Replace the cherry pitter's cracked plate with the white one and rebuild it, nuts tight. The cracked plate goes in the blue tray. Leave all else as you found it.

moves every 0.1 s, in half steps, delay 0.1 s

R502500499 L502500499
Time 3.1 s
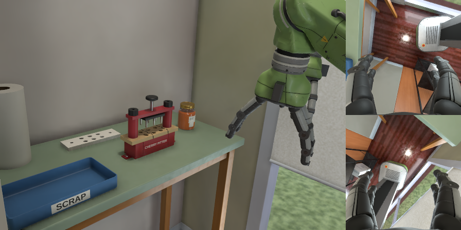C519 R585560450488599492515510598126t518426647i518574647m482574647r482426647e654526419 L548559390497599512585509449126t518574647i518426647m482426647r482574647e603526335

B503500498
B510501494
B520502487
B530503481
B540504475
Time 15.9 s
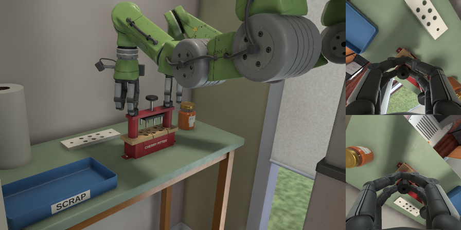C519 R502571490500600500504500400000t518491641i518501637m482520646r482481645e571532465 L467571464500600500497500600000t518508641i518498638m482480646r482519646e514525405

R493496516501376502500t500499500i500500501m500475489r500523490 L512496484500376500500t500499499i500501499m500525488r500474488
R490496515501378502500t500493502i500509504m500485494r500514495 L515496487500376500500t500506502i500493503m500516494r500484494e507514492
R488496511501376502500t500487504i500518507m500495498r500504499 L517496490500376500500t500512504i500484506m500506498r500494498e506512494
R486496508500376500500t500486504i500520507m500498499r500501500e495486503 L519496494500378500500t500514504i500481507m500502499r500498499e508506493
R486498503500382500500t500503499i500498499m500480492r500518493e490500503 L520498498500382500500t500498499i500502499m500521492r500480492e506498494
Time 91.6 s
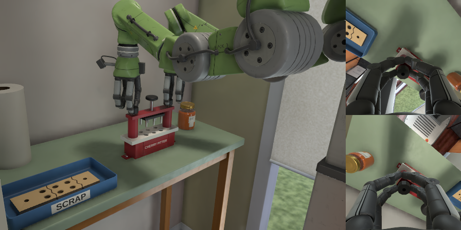C519 R502570489500600500477500403000t518491642i518503640m482521646r482481645e571532465 L467570465500600500523500597000t518509642i518496640m482480646r482519646e514522405

R499498507500464500500t500485504i500520506m500503500r500495501 L501498493502466499500t500515504i500480506m500497500r500504500
R501498513500418500500t500485504i500521506m500505501r500494501 L499498487500418500500t500515504i500480506m500495500r500506501
R498498517500390500500m500505500r500493500 L502498483500390500500i500486504m500495501r500506501
R498498517500380500500m500503500r500496500 L505500481500380500500m500496501
R494498515500376500500t500499500m500501500 L511500482500376500500m500499500r500501500
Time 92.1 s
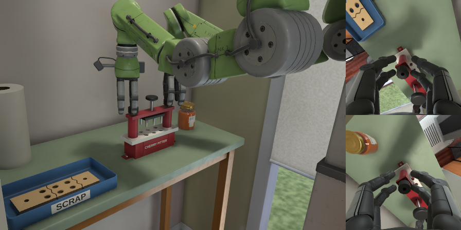C519 R501570491501600500531500405033t518475647i518524647m482526647r482475646e571529466 L467570463500600501469499595033t518525647i518476646m482475647r482525647e514524404

R491498512501376502500 L514498485498376501500
R487498510499378503500m500499500 L518498487498378501500
R486498508500378500500t500502500i500498500m500498500r500501500e494488506 L518500492500378500500t500498500i500502500m500502500r500498500e508508493
R484498504500382500500t500507500i500494500m500493500r500507500 L519500496500382500500t500493500i500505500m500507500r500492500e508498493
R484498500500388500500t500510500m500489500r500511500e490488503 L518498499499390498500t500490500m500510500r500490500e507496496
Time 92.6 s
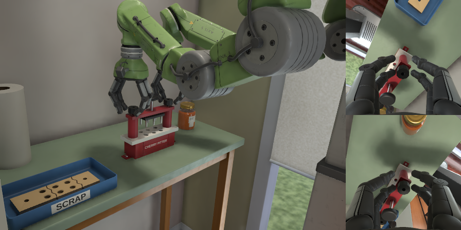C519 R498570494500600500599500485033t518475647i518525647m482525647r482474646e569524467 L471570460499600500401499515033t518524647i518476647m482475647r482525647e516530402

R492498498500428500500t500505500i500494500m500495500e492498502 L512500498499428498500t500495500i500505500m500505500r500495500e503496498
R499500498501478502500t500505500i500494500m500500499r500499500 L506500499500476500500t500496500i500505500m500500499r500499500e502494499
R507500501501536502500t500501500i500497499m500495499r500504499 L496500497500534500500t500498500i500505500r500500499
R516500500500582500500t500506498i500492497m500488496r500511496 L490500499500582500500t500497499i500504499m500507498r500493498
R519500496500610500500t500510495i500485493m500480493r500519493 L485500502500610500500t500492497i500510496m500516496r500485495
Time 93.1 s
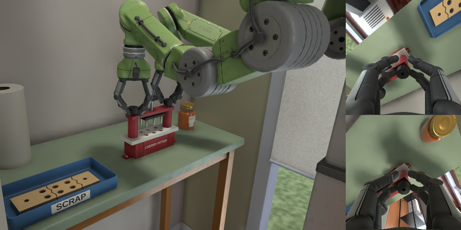C519 R497570494500600500600500509016t518484647i518517646m482521647r482479647e567523468 L472570460500600500400500491016t519516647i518483647m482477647r482521647e517528401

R519500494500620500500t500514494i500480491m500474490r500525490 L484500504500620500500t500487494i500517492m500524492r500477491
R517500490500622500500t500510495i500485493m500475490r500524490 L485498506500622500500t500487494i500518491m500526490r500474489
R515500487500624500500t500504498i500494497m500477491r500522491 L487498510501624502500t500492496i500512494m500525490r500475490
R512498484500624500500t500497501i500504502m500487496r500512496 L490498515501624502500t500499500i500501500m500517494r500482494e491492512
R508498482500624500500t500492503i500511504m500494498r500505499e499514498 L493498516500624500500t500507503i500491504m500507498r500493498e490496515
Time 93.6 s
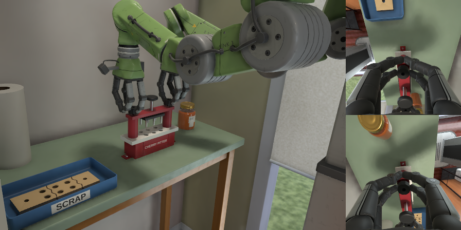C519 R501570492500600500554500416000t518493643i518505641m482520647r482481646e570529466 L468570462500600500445500584000t518506642i518495641m482480647r482520647e515522402

R502500483500618500500i500510504m500493498e499502498 L495498516500620500500t500508503i500490504m500506499e490500515
R499500482500610500500t500498501i500504501m500489497r500508497 L500500516502610499500t500506502i500492502m500506498r500493498e492496511
R499500489500572500500t500499500i500502500m500491497r500506498e496506497 L501500511502572499500t500504501i500495501m500505498r500495498e497498506
Rt500494501i500506501m500498499r500500499 L499498503501526502500t500507501i500493501m500500499r500500499
R498498501500502500500t500489501i500511502m500503499r500495500 Lt500511501i500490501m500497499r500504499
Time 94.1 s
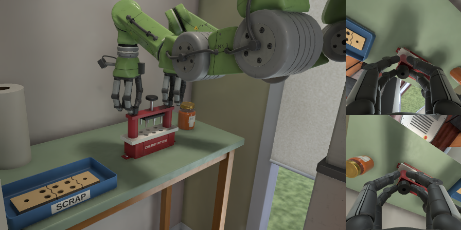C519 R502570488500600500472500404011t518486645i518513644m482522647r482480646e571532465 L467570466500600500528500596013t518514646i518485645m482479647r482521647e513521406

R500498500500496500500t500489501i500511502m500504500r500494500 Lt500510501m500496500r500505500
Rr500494500 L502500499i500494501m500496500
Rr500497500
Rr500499500 Lm500499500r500501500
hold
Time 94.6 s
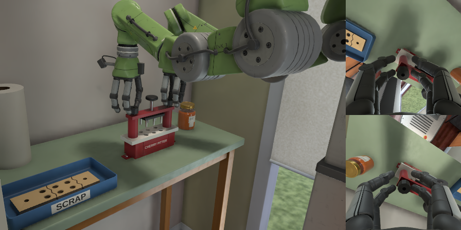C519 R501570489500600500473500404034t518474646i518525646m482525647r482474646e571532465 L467570466500600500527500596034t518525647i518475647m482474646r482525647e513522405

R503498501500484500500 L503498496500482500500
R502500508500442500500 L501498490500442500500
R502500515500404500500 L502498483500404500500
R498498517500384500500 L505500481500384500500
R495498516500380500500 L508500482500378500500
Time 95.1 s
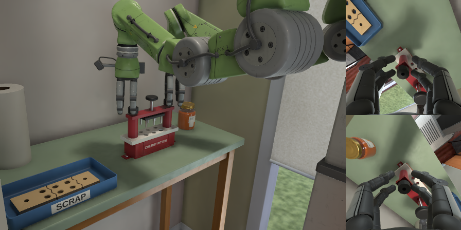C519 R501570491500600500521500402034t518474646i518525646m482525647r482474646e571530466 L467570463500600500479500598034t518525647i518475647m482474646r482526647e514524404

R492498514500378500500 L512498484500378500500
R488498511501376502500 L515498487500376500500
R486498508501376502500 L517500490500376500500e508514493
R487500505501378502500t500504500i500496500m500495500r500504500e495486503 L519500494500380500500t500495500i500504500m500504500r500495500e508504493
R485498502500384500500t500509500i500490500m500490500r500510500e495498503 L519498496500384500500t500490500i500510500m500510500r500490500e508498493
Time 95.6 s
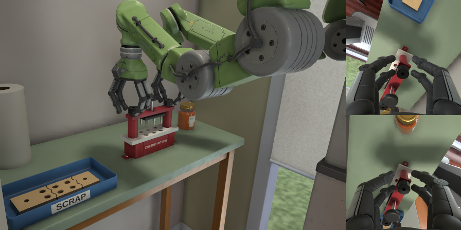C519 R498570494500600500599500485033t518475646i518525646m482525647r482475646e568523467 L471570460499600500401499515033t518525647i518475647m482475646r482525647e516529401

R488500500500406500500t500501500i500497499m500496499r500503499 L517500497499406498500t500497499i500505499m500504499r500495499e505498497
Rt500506498i500490497m500490497r500510497e492494502 L509498500500452500500t500492497i500513496m500512496r500488496e502494499
R502498499501506502500t500509496i500485494m500483493r500517494 L500500500500506500500t500489495i500518492m500520492r500480492
R512498500501560502500t500515494i500480491m500477490r500523491 L493498499500560500500t500486495i500519492m500523491r500477491
R518498499500598500500t500510496i500485494 L487498501502596499500r500478491
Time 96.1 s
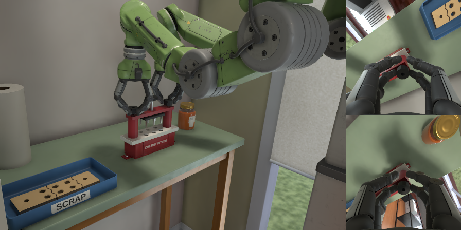C519 R496570494500600500599500517008t518486644i518510643m482520646r482480646e567523467 L472570460500600500401500483003t518511643i518493642m482479646r482519646e517529401

R519498496500616500500i500493497 L485498502502616499500t500496498i500505498
R518498492500622500500t500501500i500499500m500480492r500519493 L485498506500622500500t500502501i500498502m500515495r500486495
R516498488500624500500t500494503i500508504m500490497r500509498 L487498510500624500500t500509503i500489505m500505499r500496499
R513498486500624500500t500490504i500514506m500496499r500502500 L489498513501624502500t500509503i500488504m500504499r500497499e491486512
R509498483500624500500t500492503i500511505m500494499r500504499 L493498516501624502500t500503501i500496501m500510497r500490497e491492512
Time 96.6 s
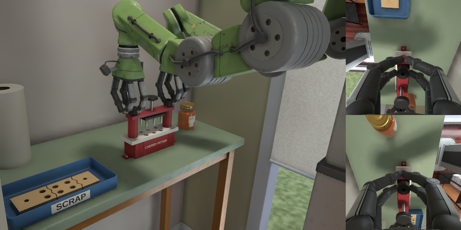C519 R501570493500600500564500423002t518488643i518506642m482521646r482480646e570528466 L468570462501600500436501577006t518513644i518491643m482479646r482520646e515523402

R505498481500622500500t500502499i500498499m500484495r500513495e497514499 L495498516500622500500t500493497i500509496m500519493r500481493e492492514
R501498481500616500500t500511495i500485492m500476490r500521491e499500498 L500498516500616500500t500488495i500515493m500523490r500477490e492496514
R500498484500594500500t500510496i500486493m500477491r500519492e499494498 L501498513502594499500t500492497i500511495m500521492r500479492e496498509
R501498493500548500500t500499500i500499499m500486495r500511496 L501498506502548499500t500503501i500497501m500513496r500488496
R500498500498494501500t500488504i500516506m500498499r500499500 L501498497501494502500t500513504i500485505m500501499r500500499
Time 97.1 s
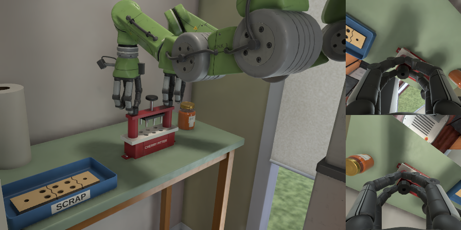C519 R502570488500600500474501404000t518491642i518503640m482521646r482481646e571532465 L467570466501600500526500597000t518509642i518496640m482480646r482519646e513522405

R500498509498440501500t500485505i500522507m500504501r500494501 L500498488501440502500t500516504i500479506m500495500r500506500
R500498516500402500500t500488503m500505500r500493501 L500498484500402500500t500513503m500495500r500506500
R498498517500384500500m500505500r500494501 L504500482500384500500m500495500r500506500
R497500515500378500500r500497500 L509498483500378500500m500498501r500502501
R493500513500376500500m500501500 L513500483500376500500
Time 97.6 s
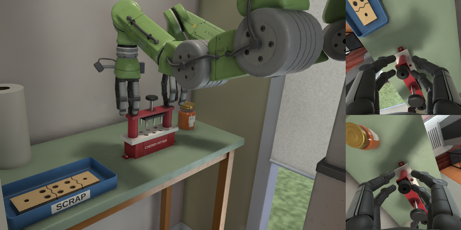C519 R501570492500600499542499409034t518475646i518525647m482526647r482474647e571528466 L467570463500600500458499591033t518525646i518476646m482474646r482526646e514525404

R490498510501378502500m500499500r500501500 L515498487500378500500
R486498508501378502500 L519500489499378498500m500501500r500499500e506514494
R485498506501378502500t500504500i500495500m500496500r500504500e495486503 L519498494499378498500t500496500i500504500m500505500r500495500e508504493
R483498503500384500500t500510500i500490500m500491500r500510500e495498503 L519498496500384500500t500490500i500510500m500506499r500490499e508496493
R488500500500406500500t500502499i500496499m500497499r500504499 L515500498500406500500t500490500i500506500m500506500r500494500e507498496
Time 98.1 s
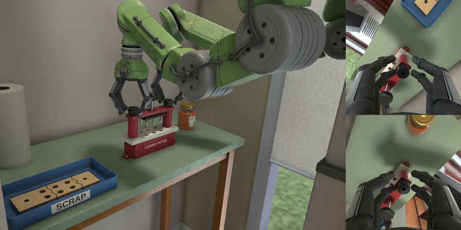C519 R497570494500600500600500496031t518476646i518524647m482524647r482476647e568523467 L471570460500600500400500504031t518524647i518476646m482476647r482524647e516530402

R495498498500452500500t500506498i500489497m500489497r500511497 L509500500500452500500t500495500i500505500m500506500r500494500
R502498499500506500500t500510496i500484493m500482493r500518493 L502500499500506500500m500503499r500497499
R511498499500560500500t500515495i500479491m500476491r500524490 L492500498500560500500t500497498i500508497m500510496r500490496
R518498499501598502500t500511496i500485493m500477491 L486500499499598498500t500491496i500515494m500518493r500482493
R520498495501616502500t500505498i500493497 L485500502500616500500t500486494i500521491m500524490r500476490
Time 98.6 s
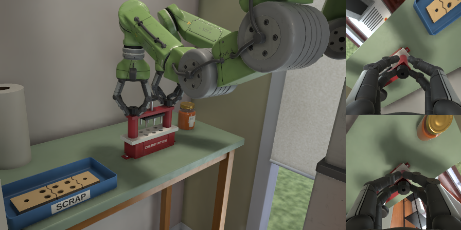C519 R497570494500600500600500499000t518491642i518504640m482520646r482480646e567523467 L471570460500600500400500501013t518515646i518486645m482479647r482520647e517528401

R518498492500622500500t500498501i500502502m500485495r500516495 L485498506501622502500i500515493
R515498487500624500500t500492503i500512505m500495499r500505499 L487498510501624502500t500494497i500508496
R512498484500624500500t500491503i500512505m500496499r500504499 L489498513500624500500t500500499i500501500m500516494r500484494
R509498483500624500500t500497501i500504502m500489497r500510497 L492498514500624500500t500507502i500491503m500506498r500494498e490488515
R505498481500622500500t500507497i500490495m500480492r500519492e497514499 L495498516501622502500t500508503i500489504m500505499r500495499e492494514
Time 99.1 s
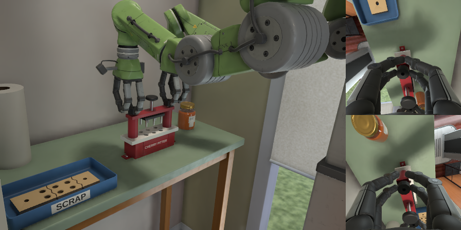C519 R501570492500600500545500411013t518484645i518513645m482522646r482480647e570530466 L468570463500600500455500589000t518509643i518496642m482479646r482519646e515522403

R501498481500616500500t500511495i500484492m500476490r500522490 L500498516501616502500t500505502i500492503m500507498r500493498e494494510
R498498485500594500500t500508496i500489494m500477491r500520491e495506498 L501498513500594500500t500501501i500498501m500508498r500492498e496494509
Rt500497501i500503501m500486495r500512495 Lt500503501i500497501m500505499r500496499
R498498501500494500500t500488504i500516506m500498500r500499500 L501498497502494499500t500508501i500491501m500499499r500502499
R500498509500440500500t500484505i500522507m500504501r500493501 L499498489502440499500t500511501i500488502m500496500r500505500
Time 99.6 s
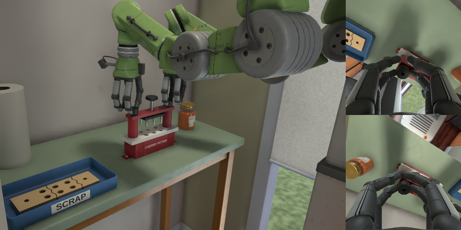C519 R502570488500600500473500404000t518489643i518505641m482521646r482481646e571533465 L467570466500600500527500596013t518516646i518486645m482478647r482520647e513521406

R500498516500402500500m500505500r500493500 L500500484500402500500m500496500r500506500
R496498518500382500500t500494501r500494500 L504500482500382500500i500494501
R495498516500378500500i500504500m500503500r500498500 L510500481498378501500r500502500
R493498513500376500500m500501500 L513498481498376501500
R491500512500376500500 L517498486500376500500
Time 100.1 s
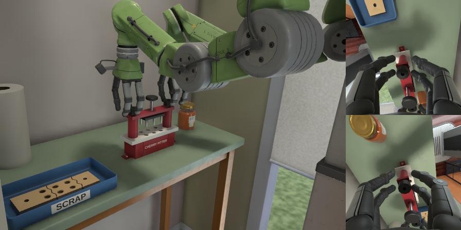C519 R500570493500600500560500420034t518475647i518525647m482526646r482474646e570528466 L468570462500600500439500580034t518526646i518475647m482474647r482526647e514526403

R487500510500376500500m500499500 L517500490500378500500e508516493
R484498504500378500500t500504500i500496500m500496500r500504500 L519500494500380500500t500496500i500505500m500505500r500496500e508506493
R484498500499384503500t500510500i500490500m500490500r500510500e492482502 L519500496499384498500t500490500m500510500r500490500e507502496
R487500498499408503500t500502499i500497499m500497499r500503499e497500502 L515500498499406498500t500490500i500505500m500507500r500490500e505498497
Rt500506498i500490497m500490497r500510497 L509500500500452500500t500495500i500505500m500502500r500495500e502496499
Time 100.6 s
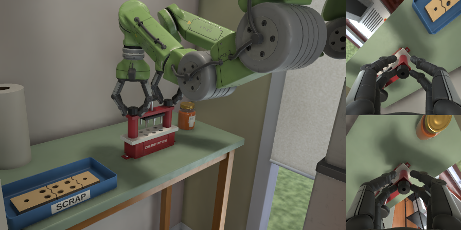C519 R496570494500600500598500521022t518481646i518519646m482522647r482479647e567522467 L472570460500600500402500479022t518518646i518479647m482479647r482521647e517530401

R503498501500506500500t500509496i500485494m500483494r500517494 L500500500500506500500t500497500i500505500m500500499r500501499
R512498500500560500500t500514495i500480492m500478491r500523491 L493500499500560500500t500499500i500502500m500505499r500496499
R516498500500596500500i500485494 L487498501500598500500t500494498i500507497m500512496r500488496
R519498496502616499500t500505498i500493497 L485498502500616500500t500490495i500514493m500520493r500480493
R518498492502622499500t500501500i500498500m500481493r500519493 L484498504500622500500t500486493i500520490m500526489r500474489
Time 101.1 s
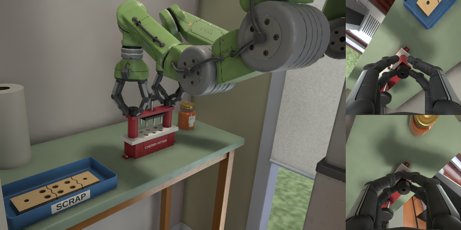C519 R498571494500600500598500479000t518491642i518504640m482520646r482481646e568524467 L471570460500600500402500522011t518513645i518485645m482479647r482520647e517527401

R516498488500624500500t500494502i500508503m500491497r500509497 L486498508501624502500t500490495i500515493
R514498485500624500500t500490503i500514505m500497499r500502499 L489498513501624502500t500496499i500507498m500523491r500477491
R511498482500624500500t500492503i500511504m500495499r500504499 L492498514501624502500t500503502i500497502m500513496r500487496e489490513
R505498481500622500500t500502499i500498499m500486495r500513495e499516498 L495498516500622500500t500507503i500491504m500507498r500494498e490496515
R502498483500616500500t500511495i500485493m500477491r500522491 L500498516500616500500e492494514
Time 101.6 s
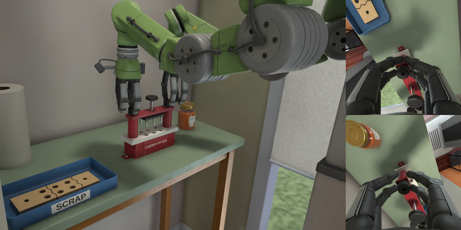C519 R502571491500600500524500403016t518483645i518515645m482522646r482480646e571531466 L467570463500600500476500597000t518508644i518493642m482479647r482520647e514522403

R501498486500594500500t500510496i500486494m500479492r500520492e497504499 L501498513500592500500i500493502m500506498e496494509
R500498491t500499500i500499500m500487496r500511496 L501498506502548499500t500506501i500493502m500503499r500497499
Rt500488504i500515505m500498499r500499499 L500498500503510501500t500510501i500490501m500498499r500503499
R500498500500498500500t500484505i500521506m500504501r500493501 Lt500511502i500489502m500496500r500505500
Rm500505501r500493501 L501498497500498500500t500508501i500492501r500505500
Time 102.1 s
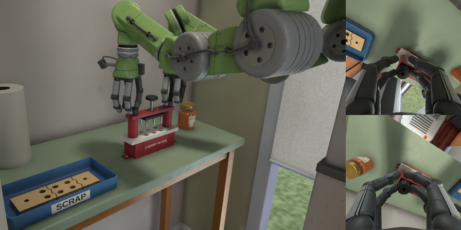C519 R502571488500600500473500404011t518484644i518511643m482522646r482480646e571533465 L467570466500600500527500596023t518519646i518481646m482477647r482522647e513521405

Rr500494501 L502500499m500497500
Rt500498500i500504501r500498500
R503498501500482500500m500501500 L503500496500482500500
R504498507500442500500m500499500 L501498490500442500500
R502498512500404500500m500499500 L502500483500404500500
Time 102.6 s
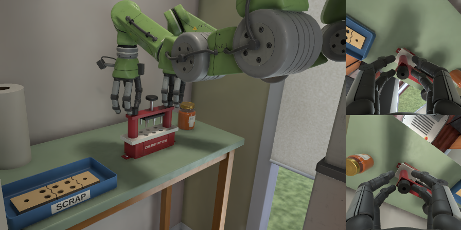C519 R501570489500600500482500402034t518475647i518525647m482526647r482474646e571532465 L467570465500600500518500598034t518525647i518475647m482474647r482526647e513522405

R500500516500384500500 L505498481500384500500
R495500516500378500500 L508500482498378501500
R492500514500378500500 L512500484498378501500
R489498513500378500500 L514500488500378500500
R487498510500376500500 L517498490500376500500
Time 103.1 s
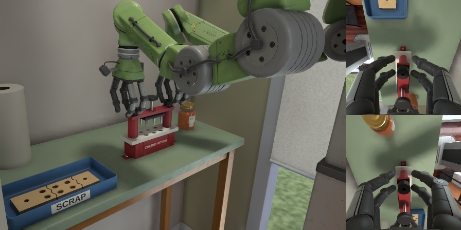C519 R500571493501600500576499436034t518475646i518525647m482525647r482474646e570527466 L469571461500600500423500564034t518525647i518475647m482474647r482526647e515527403

R485498506501378502500t500504500i500496500m500495500r500504500e490464503 L519498494500378500500t500495500i500505500m500504500r500495500
R484498500501384502500t500510500i500490500r500509500 L520498498500384500500i500510500m500510500r500490500
R487498498501408502500t500510500i500495500m500494500r500510500 L515500498499406498500t500494500i500505500m500510500r500495500
R495500498500452500500t500505500i500495500m500498500r500504500 Lt500494500i500506500m500505500r500494500
R503498501500506500500i500498499m500496499 L500500500500508500500t500497499i500501499m500502499r500498499
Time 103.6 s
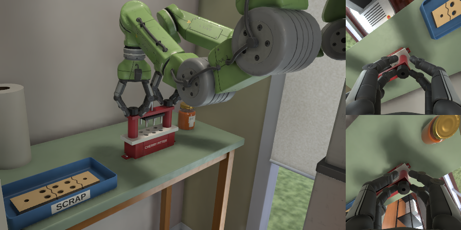C519 R496570494500600500597500525019t518484647i518519647m482522647r482479647e567520467 L473570460500600500403500474022t519520647i518481647m482479647r482521647e516533402

R512500500500560500500t500503498i500491497m500489496r500509496 L492500498500560500500t500497498i500507497m500508497r500492497
R518500499500598500500t500509496i500484494m500481493r500518493 L487500498500596500500t500493497i500513495m500516494r500484494
R520500495500618500500t500513494i500480491m500475490r500524490 L485500502500616500500t500488495i500520492m500524491r500477491
R518498492500622500500m500476490 L485500506500622500500t500488495i500518492m500525490r500475490
R516498488500624500500i500492496 L485498511501624502500t500493497i500511495m500525490
